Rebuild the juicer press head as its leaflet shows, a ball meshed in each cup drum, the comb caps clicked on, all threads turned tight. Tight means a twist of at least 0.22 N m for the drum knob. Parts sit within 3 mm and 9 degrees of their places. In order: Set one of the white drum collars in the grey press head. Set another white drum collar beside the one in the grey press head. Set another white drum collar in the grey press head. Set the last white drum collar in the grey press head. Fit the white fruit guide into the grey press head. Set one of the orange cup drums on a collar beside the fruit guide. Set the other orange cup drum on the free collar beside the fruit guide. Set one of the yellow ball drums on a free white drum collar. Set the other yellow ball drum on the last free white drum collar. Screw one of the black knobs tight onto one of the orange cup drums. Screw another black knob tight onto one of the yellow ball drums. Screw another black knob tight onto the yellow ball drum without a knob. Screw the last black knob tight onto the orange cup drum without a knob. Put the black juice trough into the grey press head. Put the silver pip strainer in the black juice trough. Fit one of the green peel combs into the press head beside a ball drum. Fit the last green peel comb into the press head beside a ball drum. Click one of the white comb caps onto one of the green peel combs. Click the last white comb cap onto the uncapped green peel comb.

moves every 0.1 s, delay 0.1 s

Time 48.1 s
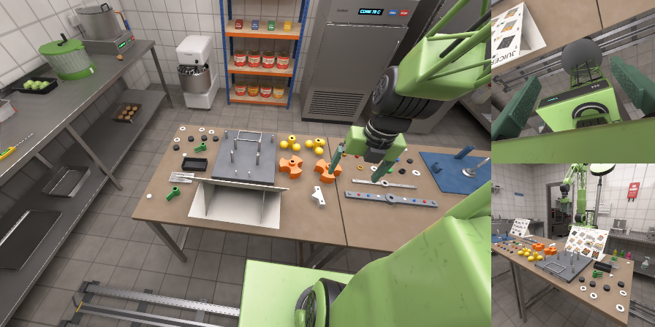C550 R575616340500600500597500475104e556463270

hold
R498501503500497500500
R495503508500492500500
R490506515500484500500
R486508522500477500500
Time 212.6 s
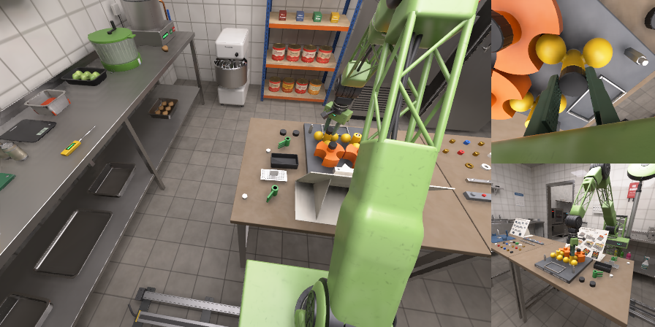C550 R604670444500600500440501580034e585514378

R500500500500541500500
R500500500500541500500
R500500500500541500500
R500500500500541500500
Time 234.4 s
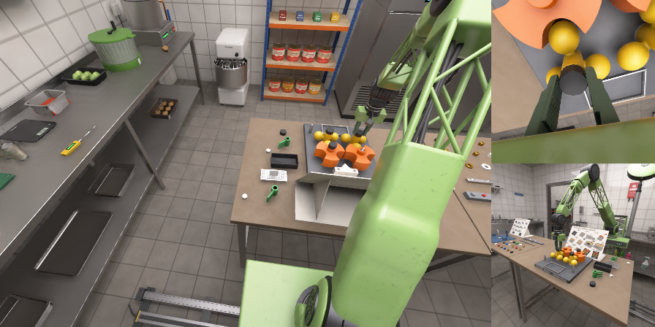C550 R638669439500600500402500522034e606517373

hold
hold
R500500500500500500500
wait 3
R500500500500500500513
hold
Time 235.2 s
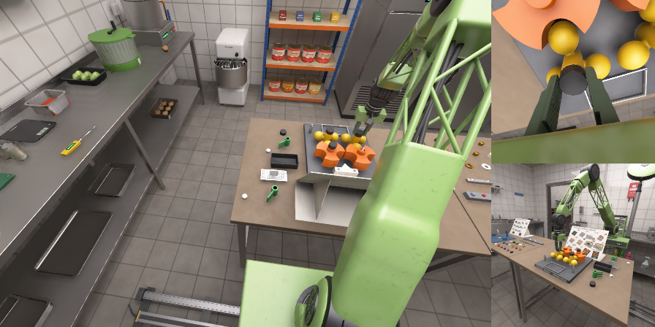C550 R638669439500600500403500523034e606517373

hold
hold
R500500500500497500500
R500500500500483500500
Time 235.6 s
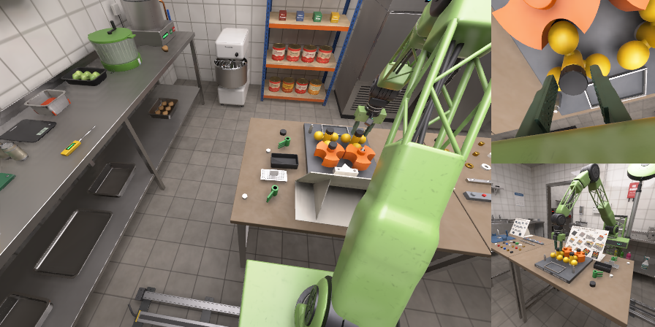C550 R638669439500600500403500523047e606517373

R500501500500469500500
R499501500500463500500
R499501501500461500500
R500500501500459500500
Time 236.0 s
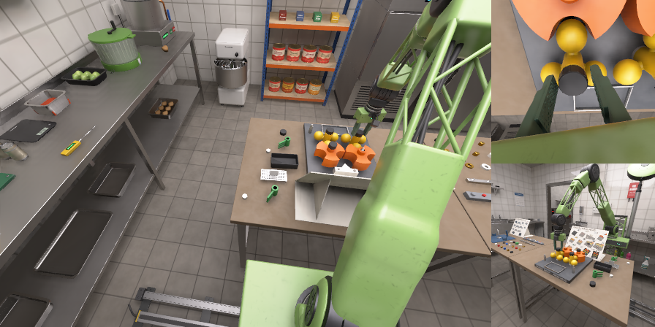C550 R638669439500600500401500485047e606517373

R501500500500459500500
R500500500500459500500
R500500500500459500500
R500500500500459500500
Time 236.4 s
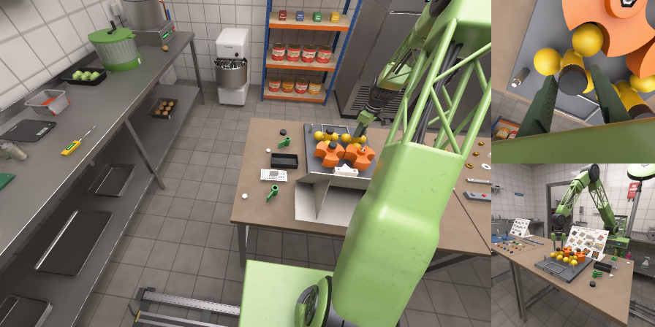C550 R638669440500600500427500431047e606517373

R500500500500459500500
R500500500500459500500
R500500500500459500500
R500500500500459500500
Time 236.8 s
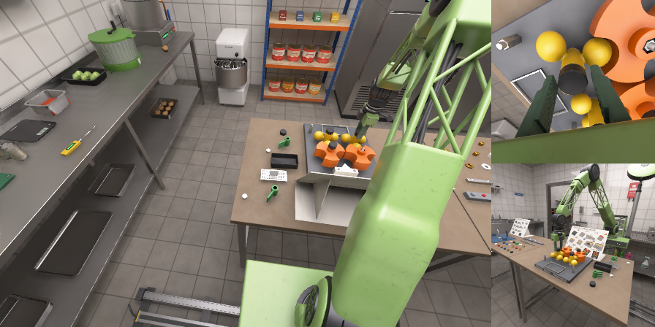C550 R638669440500600500480500402047e606517373

R500500500500459500500
R500500500500459500500
R500500500500459500500
R500500500500459500500
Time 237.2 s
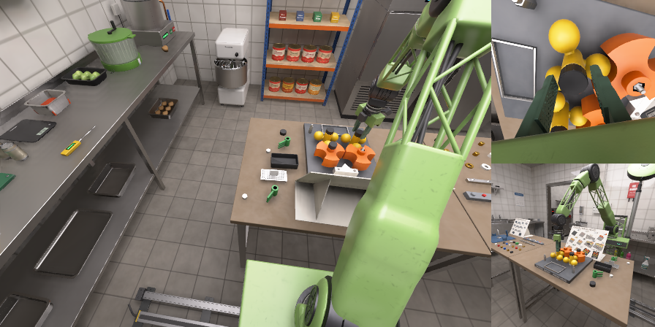C550 R638669440500600500539500408047e606517373

R500500500500459500500
R500500500500459500500
R500500500500459500500
R500500500500459500500
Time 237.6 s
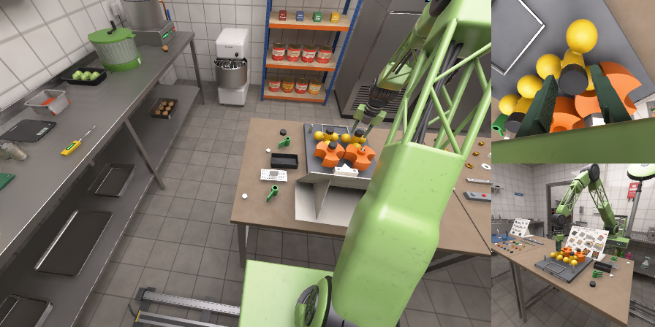C550 R638669440500600500585500447047e606517373

R500500500500460500500
R500500500500460500500
R500500501500459500500
R500500500500459500500
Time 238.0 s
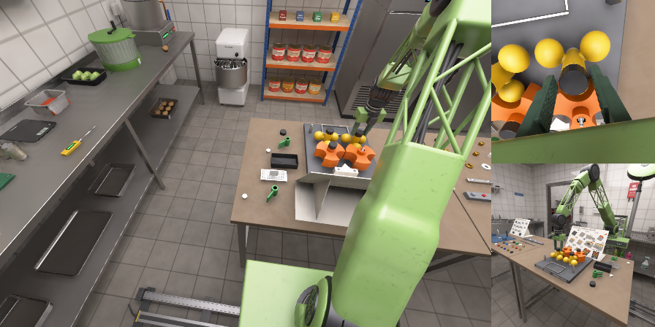C550 R638669440500600500600500505047e606517373

R500500500500459500500
R500500500500459500500
R500500500500459500500
R500500500500459500500
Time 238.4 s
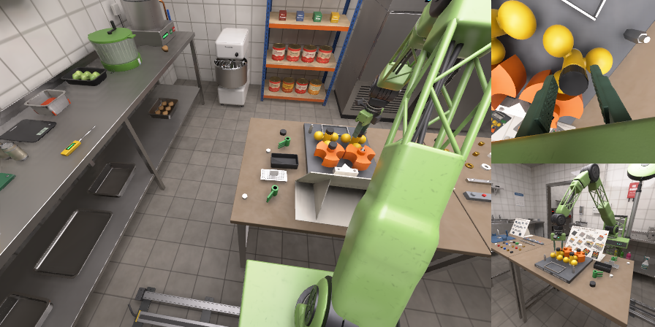C550 R638669440500600500579500561047e606517373

R500500500500459500500
R500500500500459500500
R500500500500459500500
R500500500500459500500
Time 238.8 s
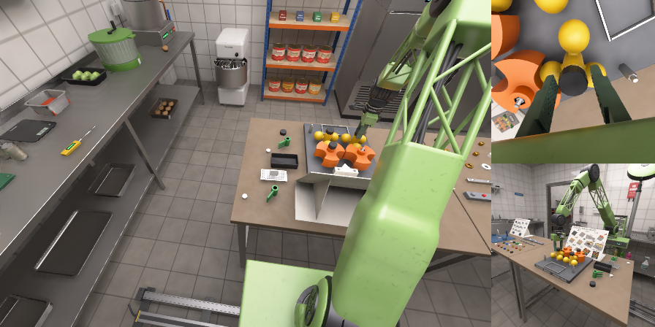C550 R637669440499600500537500593047e606517373

R500500500500459500500
R500500500500459500500
R500500500500459500500
R500500500500459500500
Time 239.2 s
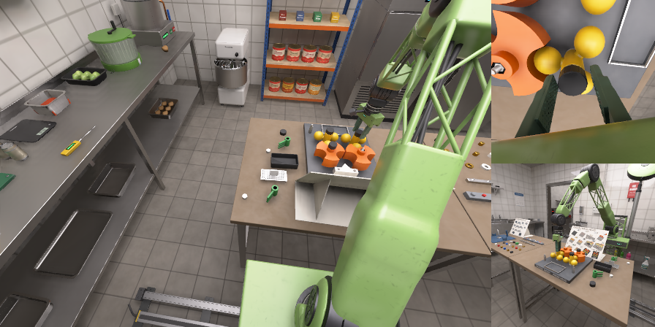C550 R638669440500600500470500595047e606517373

R500500500501462500500
R500500500501476500500
R500500500500491500500
hold
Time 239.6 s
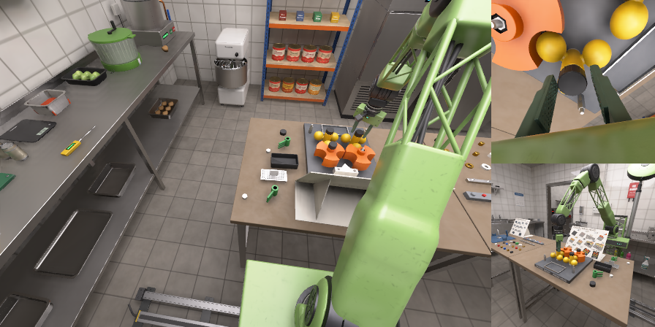C550 R637669440500600500427500568047e606517373

hold
R500500500500501500460
R500500500500500500460
R500500500500500500460
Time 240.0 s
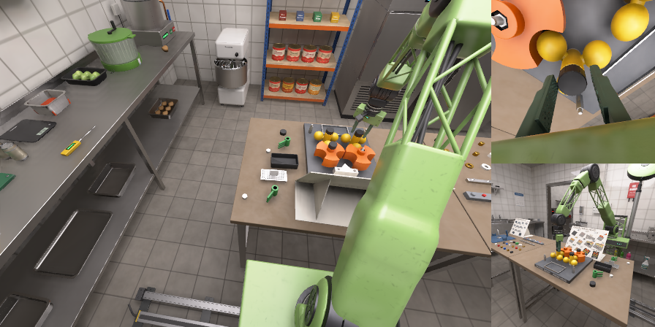C550 R637669440500600500426500568043e606517373

R500500501500500500465
hold
hold
R500500501500503500500
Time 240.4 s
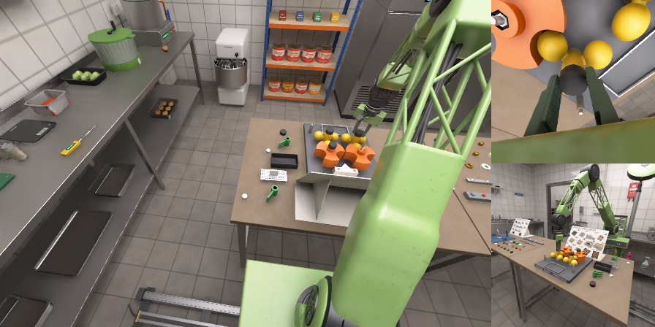C550 R638669440500600500426500567034e606517373

R500500501500517500500
R500500501500533500500
R499500501500540500500
R499500501500541500500
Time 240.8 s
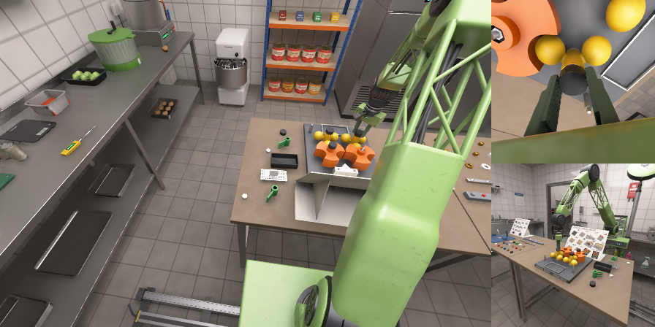C550 R638669440500600500444500583034e607517373

R500500501500542500500
R500500501500542500500
R500500501500542500500
R499500501500542500500
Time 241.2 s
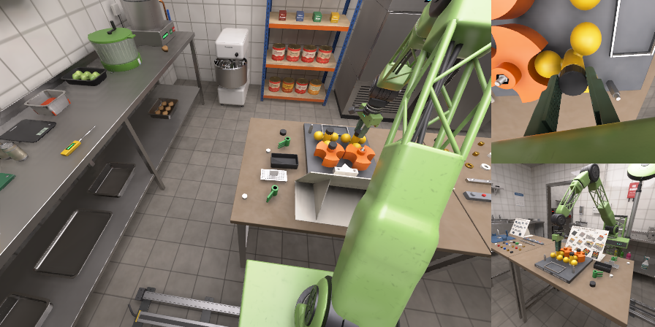C550 R638669440500600500502500600034e607517373

R499500501500542500500
R499500501500542500500
R500500501500542500500
R500500501500542500500
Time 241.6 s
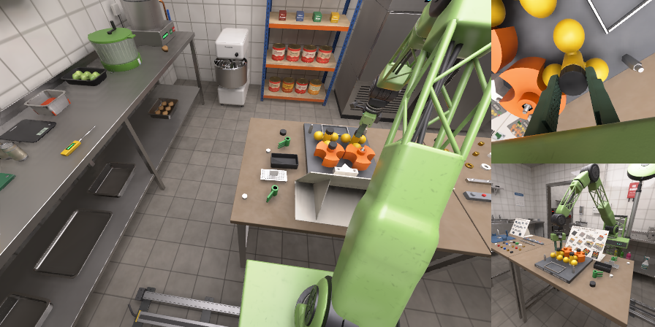C550 R638669440500600500559500581034e606517373

R500500501500541500500
R499500501500541500500
R499500501500542500500
R499500501500542500500
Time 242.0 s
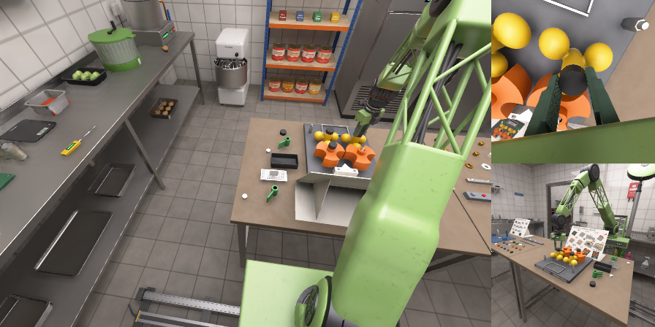C550 R638669440500600500592500540034e606517373

R500500501500542500500
R500500501500542500500
R499500501500542500500
R499500501500542500500
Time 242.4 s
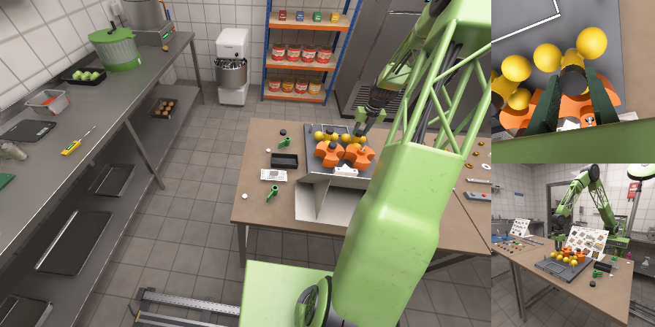C550 R638669440500600500596500473034e606517373

R499500501500542500500
R500500501500542500500
R500500501500542500500
R499500501500542500500
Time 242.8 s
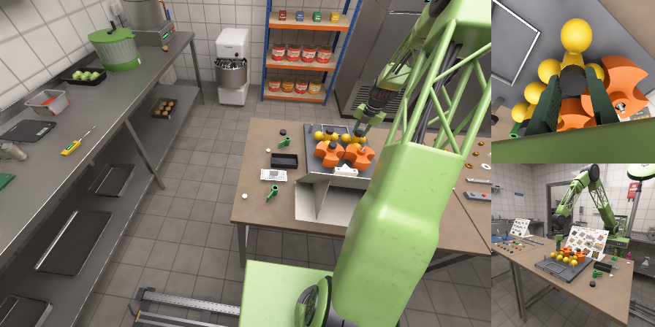C550 R638669440500600500569500428034e606517373

R499500501500541500500
R499500501500541500500
R500500501500542500500
R499500501500542500500
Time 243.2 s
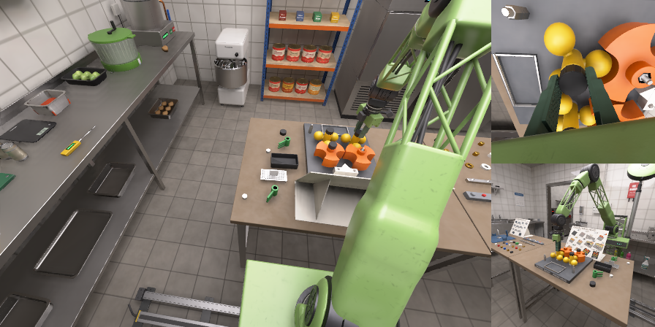C550 R638669440500600500508500400034e606517373

R499500501500542500500
R499500501500542500500
R500500501500542500500
R500500501500542500500
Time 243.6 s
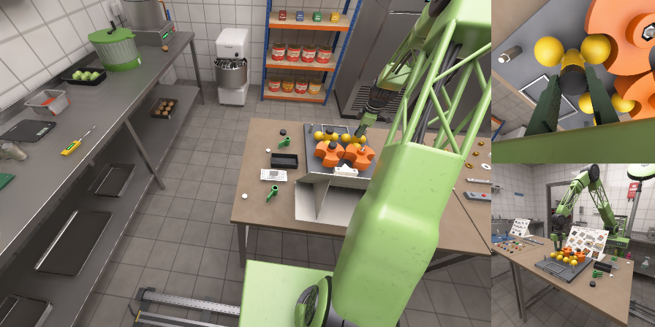C550 R638669440500600500449500414034e606517373

R499500501500542500500
R499500501500542500500
R499500501500542500500
R500500501500542500500
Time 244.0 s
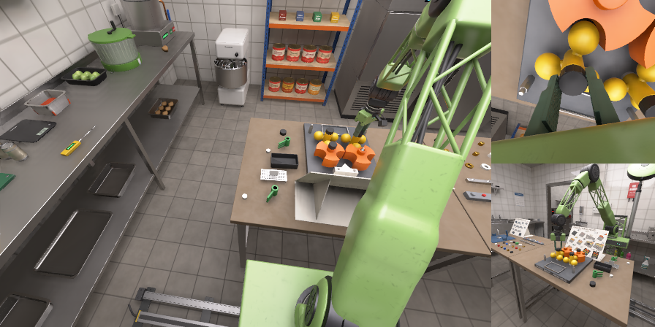C550 R638669440500600500409500459034e606517373

R500500501500541500500
R499500501500536500500
R499500501500522500500
hold
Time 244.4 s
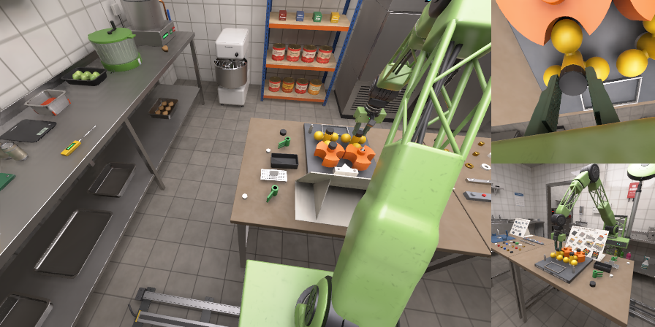C550 R638669440500600500400500510034e607517373

hold
R500500500
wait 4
R500500500500500500513
hold
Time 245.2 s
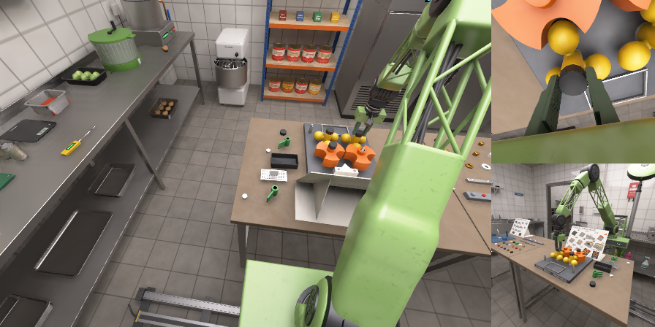C550 R638669440500600500402500522034e607517373

hold
hold
R500500500500491500500
R500500501500475500500
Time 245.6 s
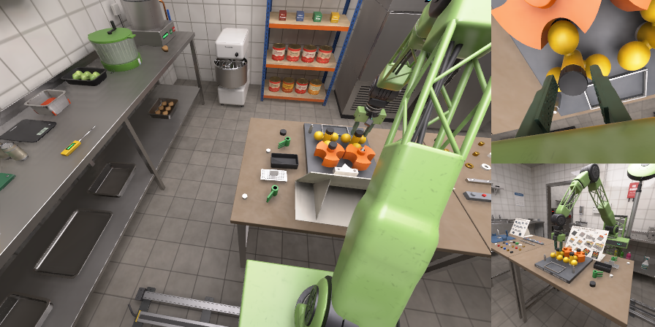C550 R638669440500600500402500522047e607517373

R499500501500463500500
R499500500500460500500
R500500500500459500500
R501500500500459500500
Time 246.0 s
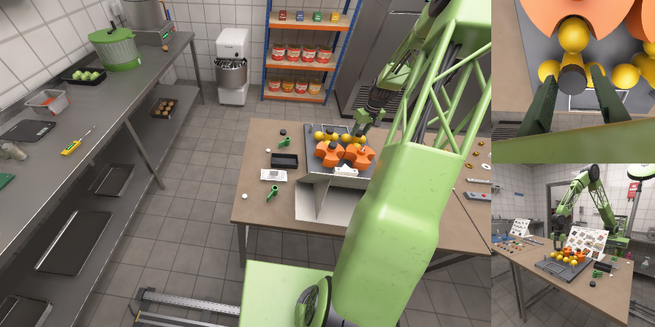C550 R637669440500600500403500476047e606517373

R500500500500459500500
R500500500500459500500
R500500500500459500500
R500500500500459500500
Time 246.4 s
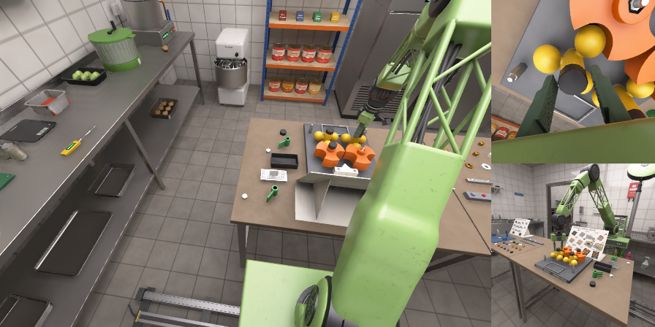C550 R638669440500600500435500424047e606517373

R500500500500459500500
R500500500500459500500
R500500500500459500500
R500499500500459500500
